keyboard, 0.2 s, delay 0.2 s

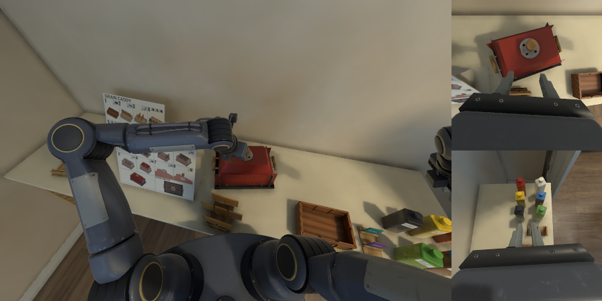R 588 391 177, 61 79 -10, -16 0 -99, 17. L 38 490 382, 24 89 40, 91 -7 -40, 55. Base. Camera 788, 0 77 63, 100 0 0

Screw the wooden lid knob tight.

-
